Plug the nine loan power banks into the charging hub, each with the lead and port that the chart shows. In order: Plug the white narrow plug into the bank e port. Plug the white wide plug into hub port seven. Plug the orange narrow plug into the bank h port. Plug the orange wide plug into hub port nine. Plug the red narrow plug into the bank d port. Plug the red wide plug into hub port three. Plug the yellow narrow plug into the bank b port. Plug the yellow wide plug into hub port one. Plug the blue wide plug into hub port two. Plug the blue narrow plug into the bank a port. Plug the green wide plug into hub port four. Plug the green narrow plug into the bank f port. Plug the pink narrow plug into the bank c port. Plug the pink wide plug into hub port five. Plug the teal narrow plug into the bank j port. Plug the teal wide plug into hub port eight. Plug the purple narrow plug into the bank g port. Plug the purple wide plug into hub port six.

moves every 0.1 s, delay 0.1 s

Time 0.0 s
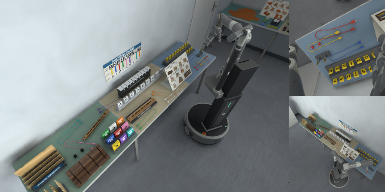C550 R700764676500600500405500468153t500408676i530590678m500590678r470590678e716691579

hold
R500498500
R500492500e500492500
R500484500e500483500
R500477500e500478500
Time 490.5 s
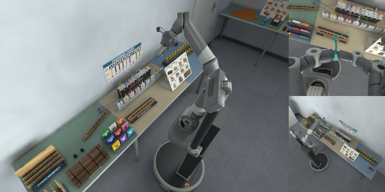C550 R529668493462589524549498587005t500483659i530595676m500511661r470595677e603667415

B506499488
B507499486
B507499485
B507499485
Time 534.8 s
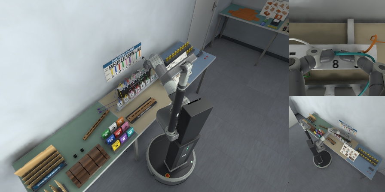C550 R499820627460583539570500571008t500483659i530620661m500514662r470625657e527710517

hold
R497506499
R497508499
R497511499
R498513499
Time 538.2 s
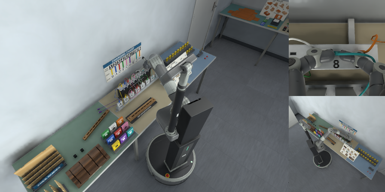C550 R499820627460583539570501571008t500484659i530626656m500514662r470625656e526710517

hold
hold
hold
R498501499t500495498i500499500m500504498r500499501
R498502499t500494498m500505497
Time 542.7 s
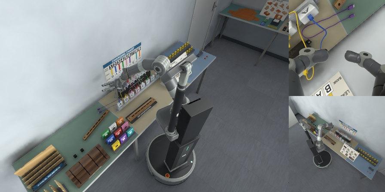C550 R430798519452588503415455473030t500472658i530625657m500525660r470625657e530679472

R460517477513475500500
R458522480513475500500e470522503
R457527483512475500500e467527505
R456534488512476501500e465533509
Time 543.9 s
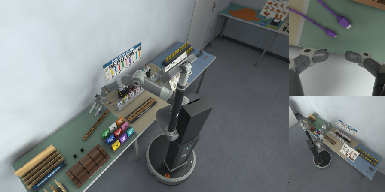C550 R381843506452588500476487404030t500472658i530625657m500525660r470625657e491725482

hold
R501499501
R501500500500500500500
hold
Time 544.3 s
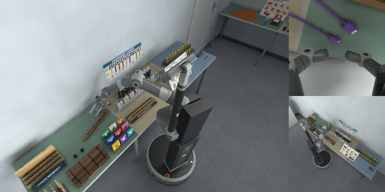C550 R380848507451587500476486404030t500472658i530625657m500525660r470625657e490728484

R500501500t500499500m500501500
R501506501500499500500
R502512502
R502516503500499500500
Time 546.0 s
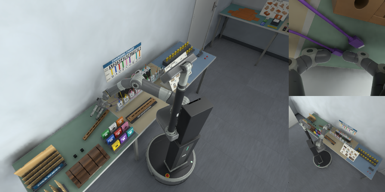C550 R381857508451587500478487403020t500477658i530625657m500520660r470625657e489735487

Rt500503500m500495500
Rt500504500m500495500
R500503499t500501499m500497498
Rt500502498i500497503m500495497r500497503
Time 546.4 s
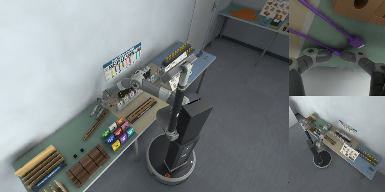C550 R381856508451587499478487403015t500478658i530625657m500516661r470625657e489735487

Ri500495504m500496497r500495504
Rt500503499m500496499
Ri500497503r500497503
Ri500495504r500495504
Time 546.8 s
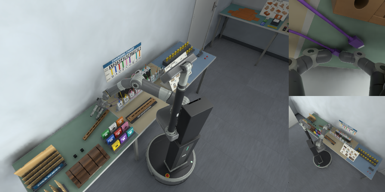C550 R381857508451587499478487403012t500478657i530620661m500513658r470620661e489735487

hold
Ri500497502r500497502
Ri500498501r500498501
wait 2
R495501496500501500500e496502490
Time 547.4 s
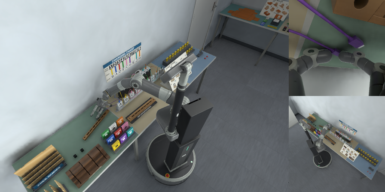C550 R381857508451587499478487403011t500479658i530615665m500513658r470615665e489735487

R489499492500502500500
R483499489500503500500t500504498i500499501m500498500
R480499488500504500500r500499501
R478500486500505500500m500498501
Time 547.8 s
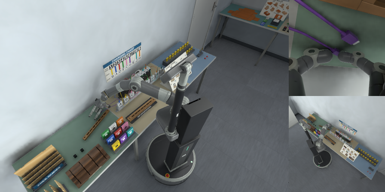C550 R377856506451587500475487404009t500480657i530615665m500512658r470615665e486737482

R476501485500505500500t500503499i500499501r500498501
R476501485500505500500
R479502487501504500500m500498500
R487502491t500503499r500501500
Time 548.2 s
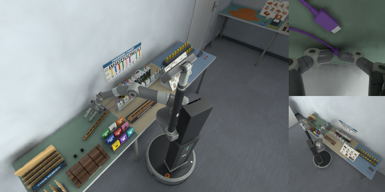C550 R367856500452587503468486406008t500481657i530614666m500512659r470612666e482745473

hold
Ri500500499r500501500
hold
hold
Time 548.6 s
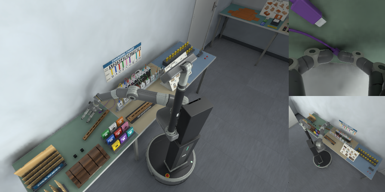C550 R363856497452587505467487407007t500481657i530613666m500511659r470614666e480749470

R500501501500499500500t500501500i500501500m500499500
R501500501500498500500t500499500i500500501m500501500
R501500501500494500500t500498500m500502500
R501500501500490500500t500496500i500499501m500504500
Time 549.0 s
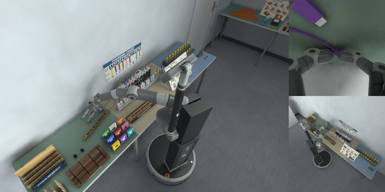C550 R363856497451587504468487406008t500481658i530614665m500511659r470614666e480749470

R502499502501486500500t500493500i500502498m500509500r500502498
R503499502501484500500t500495500i500507495m500509501r500506495
R503500501501483500500t500497500i500509493r500508493
R502501501500482500500i500508494m500504501r500508494
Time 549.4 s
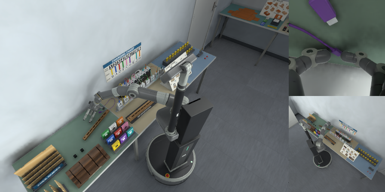C550 R364856498452587496487489401020t500476658i530616664m500519659r470616664e482750477

R501500502500483500500i500504496r500506495
R502499502500486500500i500503497
R501499501500492500500
R500499500500497500500r500503497
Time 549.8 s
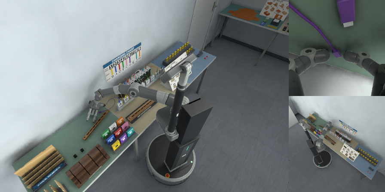C550 R365856498454588485512490401025t500475657i530623658m500522660r470623659e483755484

hold
hold
R501501501500498500500
R502503501500495499500
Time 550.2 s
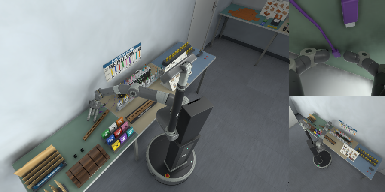C550 R365856498455588484515490402025t500475657i530624657m500522660r470622659e484756484

R501503501
R500502501
Rt500500501
R500502500
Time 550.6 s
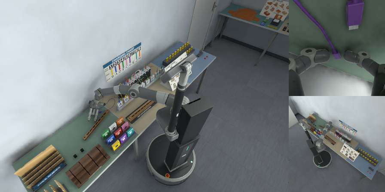C550 R365857498456588482519490402024t500475657i530624657m500522660r470622659e484759485

hold
hold
Rt500503501m500496500r500502498
Rt500504501m500495500
Rm500495500
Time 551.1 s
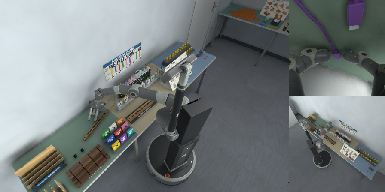C550 R365857498456588482519490402021t500476657i530624657m500521660r470622660e483760485

Rt500504500m500495500r500503497
R501502499m500495500
Rt500503500m500495500
R501502500500500500500t500503501m500495500
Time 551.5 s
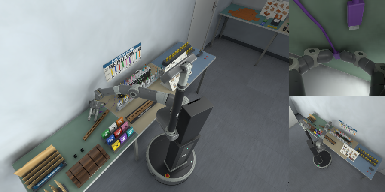C550 R365857498456588482519490402011t500481657i530624657m500515660r470621661e483760485

Rt500503501m500495500
Rt500499501m500499500
R500502499t500502498i500498502m500495496r500503498
Rt500505496i500493506m500489493r500499501
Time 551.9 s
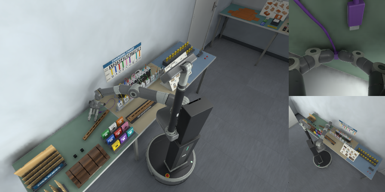C550 R365857498456588483519490402007t500482658i530624657m500512661r470621661e484759485

Rt500508495m500486491r500494504
Ri500492506r500492506
Rt500509496i500492506m500485492r500492506
Ri500492506r500492505
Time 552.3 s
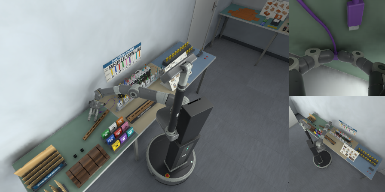C550 R365857498456588482519490402006t500482657i530618662m500511659r470615665e483760485

Ri500492506r500492505
Rt500510495i500492506r500492505
R500501500r500492505
R500495501i500492505r500492505
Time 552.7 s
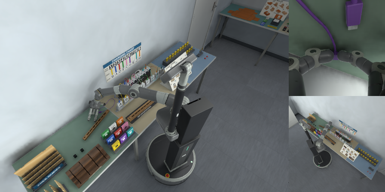C550 R365857498456588482519489402006t500482658i530616664m500511660r470606670e484760485

R500487501i500492505r500492504
R501474501499502500500i500492505
R502463500496503500500t500507496i500492505m500490494r500496502
R505453500494504499500t500506496i500492505m500491495r500496502
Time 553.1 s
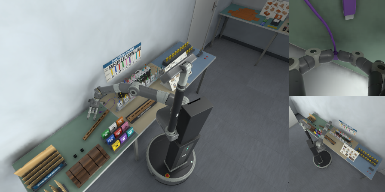C550 R365849498456588481517488402006t500482658i530607670m500511660r470597675e484754485

R509446499493505499500t500504497i500492504m500494496e509456502
R512439498493506499500t500505497m500492496
R515434498492507499500t500506496m500491495r500499500
R516432499491508500500t500507496i500497501m500489494
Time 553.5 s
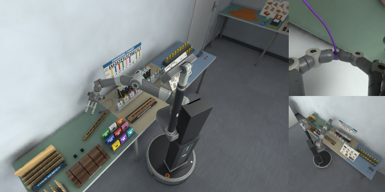C550 R369824497455586476509478403006t500482658i530598675m500511660r470594677e489735486

R518432499491508500500t500508495i500497501m500488493
R519432498490509499500t500509495m500486492
R519431497489510499500t500510494
R520431498489511499500t500511494m500484491e527460493
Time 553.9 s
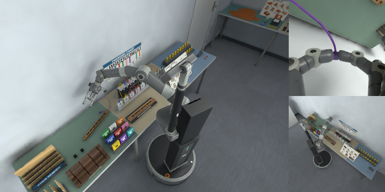C550 R377795497450582472495465407006t500482658i530595676m500511660r470594677e500712487

R519432498489511500500e527464491
R518431498488511500500e527468492
R516433498488511499500
R514434498489511499500
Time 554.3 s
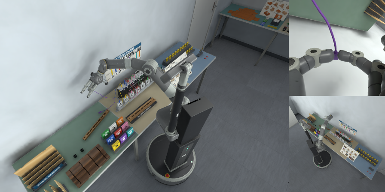C550 R385765496444577467480450416005t500483658i530595676m500511661r470594677e513696484

R512439498489511499500
R508446499490511499500
R505457500492509499500
R502476500495505499500
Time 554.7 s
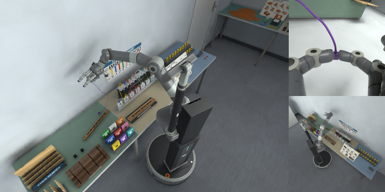C550 R390739495440572466466438429005t500483658i530595676m500511661r470594677e522687480

R500492500
Rt500509495m500486492
R500500500t500506497i500499501m500490495
Rt500505497m500492496
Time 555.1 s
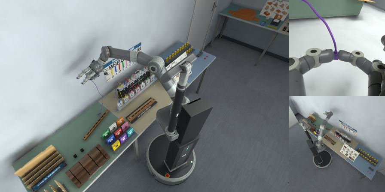C550 R390735495439572466463437432005t500483658i530595676m500511661r470594677e523686480

Ri500499500
hold
hold
hold
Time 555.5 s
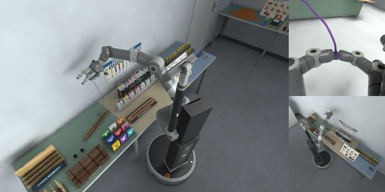C550 R390735495439572466464437432006t500483658i530593677m500511661r470594677e523686480

hold
hold
R500486500497504499500
R501470500494508499500
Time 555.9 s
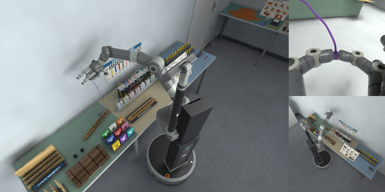C550 R390735495439572466463436432006t500483658i530593676m500511661r470594677e523686480

R505457499492509499500i500501500m500491495
R509452499492510498500t500506496m500490494r500501500
R513449499493510498500t500507496m500488493
R517450498493509498500t500508495m500487492
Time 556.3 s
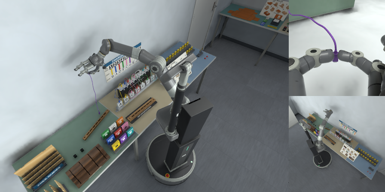C550 R392716495436569467452430446005t500483658i530595676m500511661r470595676e525684478

R522454499493509498500t500509495m500485491
R526459500492510497500t500510494m500484490
R530466499493510496500
R534472500493510496500
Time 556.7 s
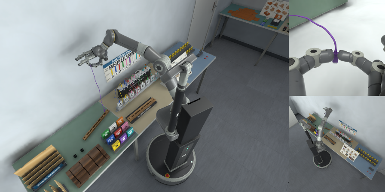C550 R402696495433568469443427463005t500483658i530595676m500511661r470595676e532679474

R539479501493510495500
R543484502493510494500
R547490504492512493500
R551496506492514492500
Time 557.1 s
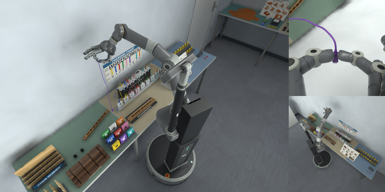C550 R420688495433570473433428481005t500483658i530595676m500511661r470595676e545672468

R555501507491515490500
R558504508491517489500
R559508511490519488500
R559511513490520487500
